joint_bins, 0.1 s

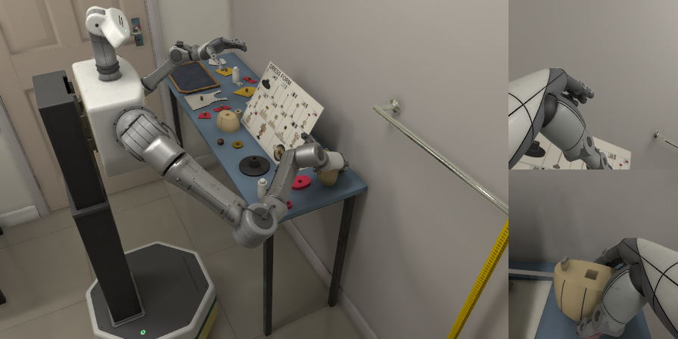R joints 34 50 -43 103 33 -51 82, 717 -227 864, 15 51 -85, 96 -27 0, 73, tips 11 6 134, 25 95 135, 6 96 135, -12 93 131. L joints 7 42 11 125 -103 33 -135, 532 205 1164, 36 -92 -16, -86 -26 -43, 104, tips 9 10 133, 25 -112 135, 6 -113 135, -11 -113 131. Torso joints 712. Base. Camera -63 -1262 1916, 32 70 -64, 90 -43 -1

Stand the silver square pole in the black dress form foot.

129 130 129 130 130 126 128 143 128 128 128 128 128 128 128 128 128 128 128 128 128 128 128 128 128 128 128 255 128 128 128 128 128 128 128 128 128 128 128 128 128 128 128 128
